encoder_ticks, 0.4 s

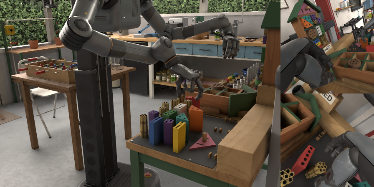R joints 12 62 -57 123 4 -62 80, 469 -199 108, 1 1 -100, 100 -8 1, 63, tips 17 7 124, 27 86 125, 6 86 125, -13 40 66. L joints 18 33 0 89 93 -78 -44, 571 204 210, -7 -53 -85, -52 74 -42, 10, tips 17 -34 123, 25 -60 124, 6 -60 125, -14 -60 121. Torso joints 785. Base. Camera 702 -1224 441, -38 88 -29, 92 39 -3
2190,2757,1402,3447,2091,1340,2961,63,17,7,124,27,86,125,6,86,125,-13,40,66,2255,2423,2045,3058,3106,1157,1542,10,17,-34,123,25,-60,124,6,-60,125,-14,-60,121,785,0,0,2048

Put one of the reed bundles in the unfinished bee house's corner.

2189,2755,1401,3444,2089,1342,2961,56,17,11,124,27,82,125,6,80,125,-13,40,66,2255,2423,2045,3057,3106,1157,1542,10,16,-34,124,24,-60,125,6,-60,125,-14,-60,121,785,0,0,2048
